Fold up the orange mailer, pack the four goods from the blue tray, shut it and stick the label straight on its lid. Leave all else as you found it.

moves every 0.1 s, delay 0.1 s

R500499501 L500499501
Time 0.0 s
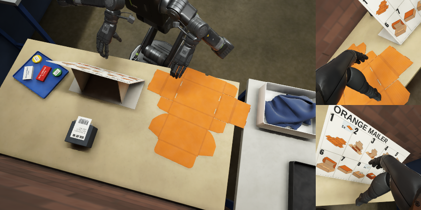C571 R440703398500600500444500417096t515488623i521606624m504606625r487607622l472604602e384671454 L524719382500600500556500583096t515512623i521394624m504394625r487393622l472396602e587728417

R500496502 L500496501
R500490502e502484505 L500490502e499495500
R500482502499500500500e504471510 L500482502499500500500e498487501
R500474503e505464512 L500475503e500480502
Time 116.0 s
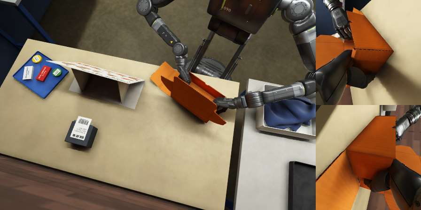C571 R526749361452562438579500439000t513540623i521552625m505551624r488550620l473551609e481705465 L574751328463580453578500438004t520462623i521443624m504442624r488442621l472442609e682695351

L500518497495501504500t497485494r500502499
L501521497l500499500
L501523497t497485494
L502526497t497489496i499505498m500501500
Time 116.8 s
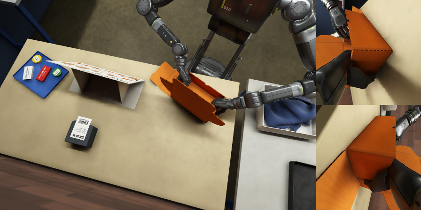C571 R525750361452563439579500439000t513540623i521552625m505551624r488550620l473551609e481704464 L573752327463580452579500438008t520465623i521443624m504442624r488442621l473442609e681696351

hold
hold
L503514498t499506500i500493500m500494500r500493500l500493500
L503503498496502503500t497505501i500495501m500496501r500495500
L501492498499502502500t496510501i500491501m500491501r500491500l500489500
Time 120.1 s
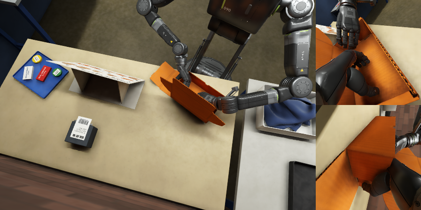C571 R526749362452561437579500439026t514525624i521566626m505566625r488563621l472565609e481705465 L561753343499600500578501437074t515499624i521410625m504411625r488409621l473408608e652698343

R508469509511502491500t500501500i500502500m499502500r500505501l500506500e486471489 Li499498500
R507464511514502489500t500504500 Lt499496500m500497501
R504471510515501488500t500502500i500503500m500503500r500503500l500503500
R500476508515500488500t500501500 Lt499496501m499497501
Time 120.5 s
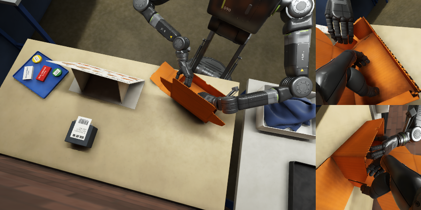C571 R528739366458573447578500437034t515521624i521570626m504569625r488570622l472572609e477695462 L561753343499600500578501437074t516499624i521410625m504411625r488409621l473408608e652698343

R497478506515500488500t500499500i500503500m500503500r500503500l500503500 Lt499495501i499498500
R496480505515500488500t500498500m500503500r500503500 Lm499496501
R494481505515500488500i500502500m500503500l500502500
R491484507513500487500t500497500i500502500r500502500l500502500
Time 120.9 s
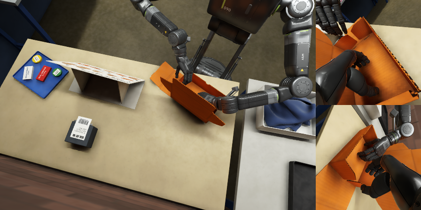C571 R528730370472589465578500437037t515521624i521573626m504573625r488573622l472576609e473683460 L561753343499600500578501437074t515499624i521410625m504410625r488409621l473408608e652698343

R485488511510499486500 Lt499495500
R472495520505498484500m500501500 Lt499494501m499496502
R460502527499497483500 Li499498500
R453508531496497482500 Lt498494501
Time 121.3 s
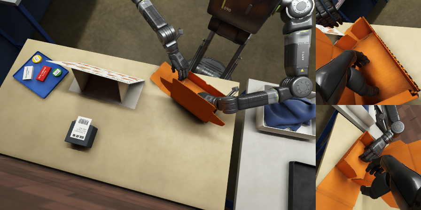C571 R522726376491597478579493439041t515518624i521575626m504575625r488575622l472577609e470677468 L561753343499600500578501437074t515498624i521409625m504410625r488409621l473408608e652697343

R453510531495497482500
R456512529495498483500 Lm499495502
R460517526495498483500 Lt499495500i500502500m500498501l500499500
R471530518493497485500 Lt500492500i501505500m500501500
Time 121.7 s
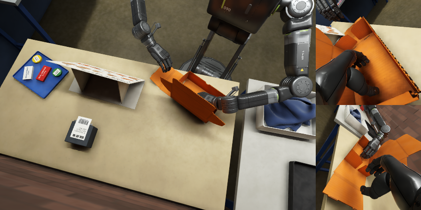C571 R504729390517594471576469443042t515518624i521575626m504575626r488575622l472577609e471678490 L561753343499600499578501437075t515499625i520408625m504411625r488409621l473408608e652698343

R482541511491498487500e506521501 Lt500487500i501507500m500502500
R495543503494499492500 Lt500487501
R501536498 Lt500489501i500505501m499500501
R504522496 Lt499491501i500504501
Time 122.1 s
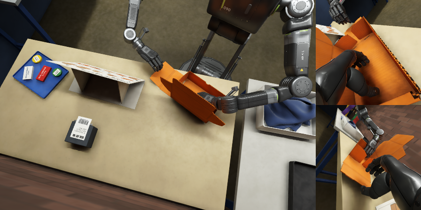C571 R495744395534586462570450449042t515518624i521575626m504575626r488575622l472577609e474686492 L560753343499600499578500437075t516500624i521409625m505411624r488409621l473407608e652698343

R502508497 Lt499493501i500503501m499499501
Lt499494501
Lt499495500i500502500
Lt499493500i500503500
Lt500490500i500504500
Lt500491501
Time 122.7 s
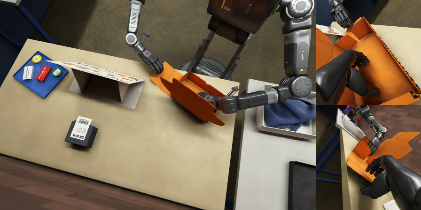C571 R496749395534586462570450449042t515518624i521575626m504575626r488575622l472577609e475689490 L560753343499600500578501437075t516500624i521409625m504411624r488409621l473407608e652698343

R501500497 Lt499493501i500502501
R501500496 Lt499494501
Lt499495501
hold
Lt500494501
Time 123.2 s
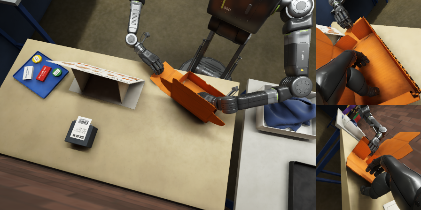C571 R497749394534586462570450449042t515518624i521575626m504575626r488575622l472577609e475690490 L560753343499600500578501437074t516500624i520409626m504411625r488409621l473407608e652698343

R502500497 Lt500490500i500504500m500500501
R507500492501499500500 Lt500487500i500505500
R512498488 Li500506500m500501500
R512491487 Lt500489501i500505501m500500501
R511482489 Lt499492501i500504501
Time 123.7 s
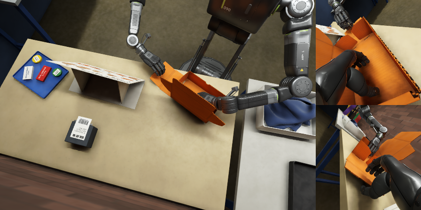C571 R499749392535586463570450449042t515518624i521575626m504575626r488575622l472577609e475690488 L560753343499600500578501437075t516500624i521409625m505411625r488409621l473407608e652698343

R510473490 Lt499493501i500503501m499499501
R512468489e495487499 Lt499494501i500502500
R515464486t500501501e494485496
R519462482 Lt500492501i500503500
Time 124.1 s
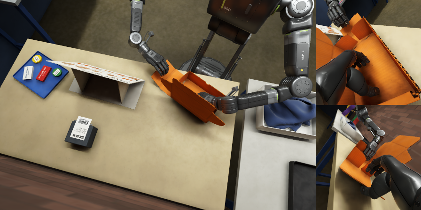C571 R504739388535586463570450449043t515517624i521575626m504575626r488575622l472577609e473687488 L560753343499600500578501437074t516500624i521409626m504411625r488409621l473407608e652698343

R525461477t500503500 Lt500491500m500499500
R531462473
R535469470
R539476467500500500500e497495466 Lt499493501
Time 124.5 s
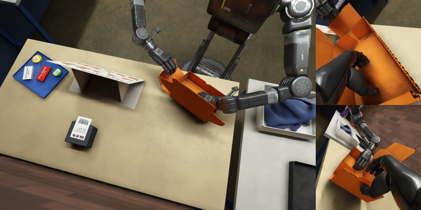C571 R515723380534586463571450449043t515517625i521575626m504575626r488575622l472577609e471683482 L560753343499600500578501437075t516499624i521409625m505411624r488409621l473407608e652698343

R540485465t500503500e499495461 Lt499494501i500503500
R540492465 Lt499495501i500502500
R538500467
R532504473 Lt499496500m499499501
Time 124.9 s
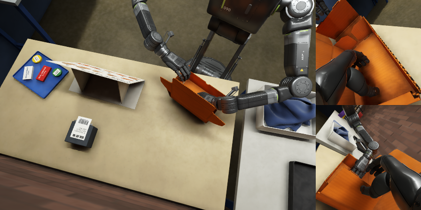C571 R531716366534587464571451449041t515519625i521575626m504575626r488575622l472577609e471681466 L560753343499600500578500437075t516500624i521409625m505411624r488409621l473407608e652697343

R519503484t500502499
Rt500501499
hold
hold
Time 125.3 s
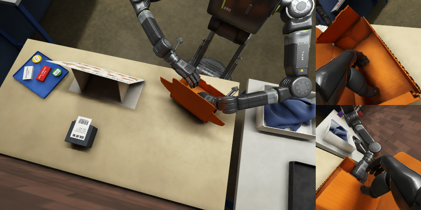C571 R541716359534587463571451449040t515520624i521575626m504575626r488575622l472577609e473682456 L560753343499600500578501437075t516500624i521409625m504411624r488409621l473407608e652697343

hold
Rt501499500 Lm500498501
R499501499
R499502499 Li500501501
hold
Rt500499501
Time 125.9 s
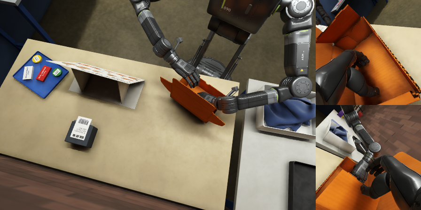C571 R540717359534586463571450449041t515520624i521575626m504575626r488575622l472577609e473682457 L560753343499600500578501437075t516499624i521408625m505411624r488409621l473407608e652698343

hold
R499500499
R490494507502500502500t500499501
R477487517504501506500t500499500e491477518
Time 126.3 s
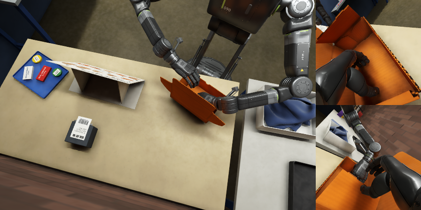C571 R540717359534586463571451449041t515519625i521575626m504575626r488575622l472577609e473682457 L560753343499600500578501437075t516499624i521408626m505410625r488409621l473407608e652698343

R469485525506501508500e490473525
R467489528507501509500e492477529
R467494530507501509500e495482529
R467496530506501509500e497485530
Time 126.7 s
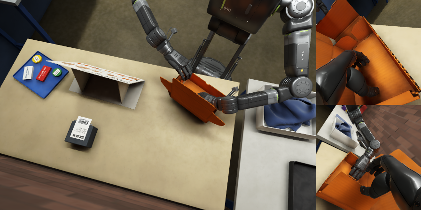C571 R528712369524592470575462445043t515518625i521575626m504575626r488575622l472577609e469673467 L560753343499600500578501437075t516499624i521408626m505410625r488409621l473407608e652698343

R467500529t500501500e499491533
R467504528500499501500
R467509525495498495500
R467511523491498491500 L503515500
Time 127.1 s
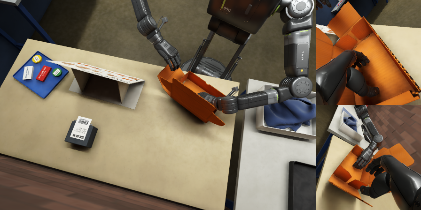C571 R514712383517595473577471443042t515518625i521575626m504575626r488575622l472577609e469669481 L560753343499600500578501437075t516499624i521408626m505410625r488409621l473407608e652698343

R467513522490498489500
R468514521489498489500
R477510513492499492500
R490504504
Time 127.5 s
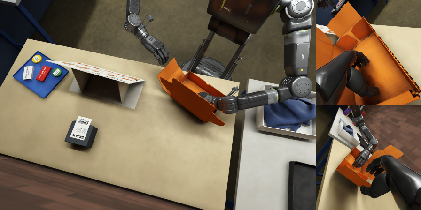C571 R501716392531586461573452451042t515519625i521575626m504575626r488575622l472577609e471673495 L560753343499600500578501437075t516499624i521408626m505411625r488409621l473407608e652698343

hold
R501500497500500500500
hold
hold
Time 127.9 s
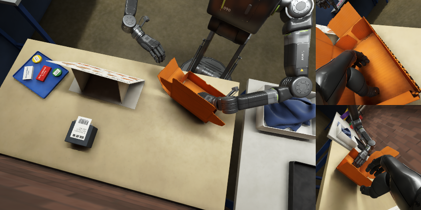C571 R498717394534584458571448453042t515519625i521575626m504575626r488575622l472577609e472674496 L560753343499600500578501437075t516499624i521408626m505411625r488409621l473407608e652698343

hold
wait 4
R497513499
R496526499
R503532495e499508491
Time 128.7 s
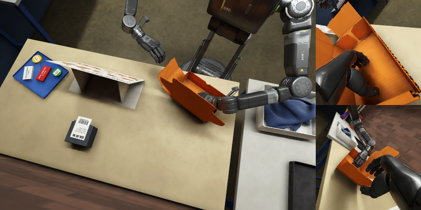C571 R498719394534584458571448453042t515519625i521575626m504575626r488575622l472577609e472675496 L560753343499600500578501437075t516499624i521408626m505411625r488409621l473407608e652698343

R510530490e499511487
R516525485e501517487
R520520482e502520486
R521506481e500511486
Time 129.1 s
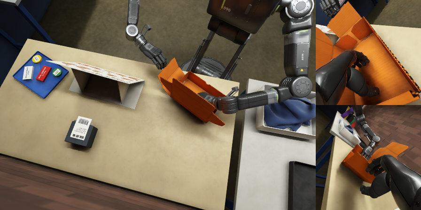C571 R501732391534584458571447453042t515519625i521575626m504575625r488575622l472577609e472680492 L560753343499600500578501437075t516499624i521408626m505411625r488409621l473407608e652698343

R522492481
R522485480
R523487480
R523490480
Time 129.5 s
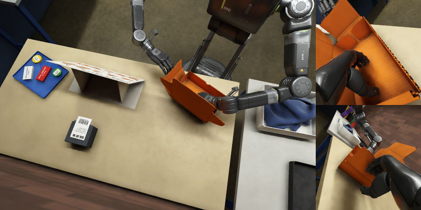C571 R511731383534584458571448453041t515519625i521575626m504575625r488575622l472577609e472683486 L560753343499600500578501437075t516499624i521408626m505411625r488409621l473407608e652698343

R523493480
R524497479
R523502479i500501500r500501500l500501500e500503477
R522505480
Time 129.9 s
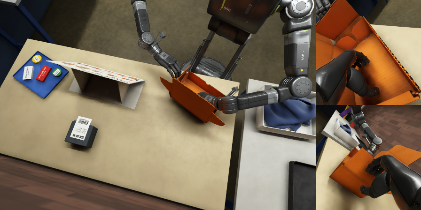C571 R521728375534584458571448453041t515519625i521575626m504575625r488575622l472577609e472684478 L560753343499600500578501437075t516499624i521408626m505411625r488409621l473407608e652698343

R520507482t500498500i500502500m500502500r500502500l500502500
R516511485499500500500i500503500l500501500
R511514489499500503500i500505500l500501500
R507514493502501509500i500505500r500501500l500501500
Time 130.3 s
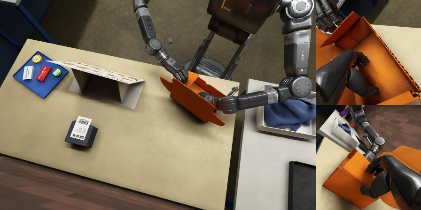C571 R529730369534584457571447453043t515517625i521574625m504577625r488577622l472579609e472687470 L560753343499600500578501437075t516499624i521408626m505411625r488409621l473407608e652698343

R506512495503503514500t500501500i500502500m500499500r500499500l500499500
R504510497502504517500e493461479
R503509499501504517500t500507499i500498500m500498499r500495500l500496500e494450474
R500507499501503515500t500509499i500496500l500496500e498453474
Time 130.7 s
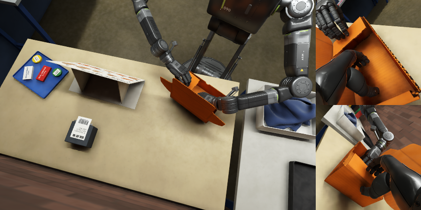C571 R531736367517589458577462450046t515517625i521578625m504576625r488577622l472579609e471679463 L560753343499600500578501437075t516499624i521408626m505411625r488409621l473407608e652698343

R501505500500502510500r500496500l500496500e501466480
R503504501500501508500t501506499i500495500m500499500e501492493
R502505500500501508500e500517505
R497510497501502506500t502506499l500499500e501522504
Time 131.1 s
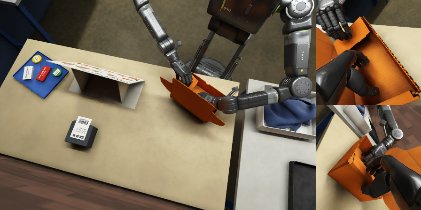C571 R532737367501590457581475448040t514520624i520576625m504575625r488572622l472574609e471665456 L560753343499600500578501437075t516499624i521408626m505410625r488409621l473407608e652698343

R493515494502503504500t502505499e502515498
R492519492503502503500t500501500i500499500e503510493
R492520491503502503500t500497501i500501500l500501500e503508491
R493520493506502502500t500501501i500498500r500498500l500499500e504504487
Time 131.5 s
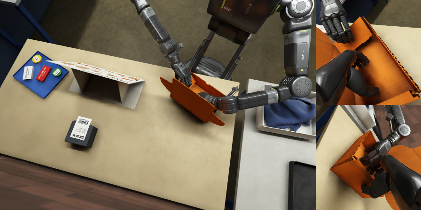C571 R530742366493591459582481445037t515523623i521575625m504574625r488572622l472573609e471671455 L560753343499600500578501437075t516499624i521408626m505411625r488409621l473407608e652698343

R495520496510503501500t502515497i500491499m500497500e504499484
R496517498511503500500t503530491i500483497m500493499l500498500
R497514500511502500500t504539483i500478494m500490497
R498511501508501499500t504533485
